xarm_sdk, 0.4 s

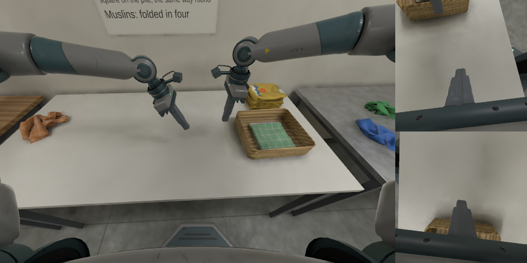R 564 -120 171, -7 10 -99, 100 5 -7, 0. L 526 50 161, -8 -44 -89, -99 -2 10, 0. Base. Head 0 49. Camera 134 1 576, 66 0 -75, 0 -100 0
right.set_servo_cartesian([563.7, -120.3, 171.0, -176.2, -6.0, 92.3])
right.set_gripper_position(0)
left.set_servo_cartesian([526.2, 49.9, 160.8, 173.7, -26.0, -86.0])
left.set_gripper_position(0)
base.move(0.0, 0.0, 0.0)
head.move(0.0, 48.7)

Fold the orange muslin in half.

right.set_servo_cartesian([564.0, -120.1, 170.8, -176.2, -6.1, 92.3])
left.set_servo_cartesian([526.6, 50.0, 160.5, 173.7, -25.9, -86.0])
base.move(0.9, 116.9, -0.4)
head.move(0.0, 48.6)
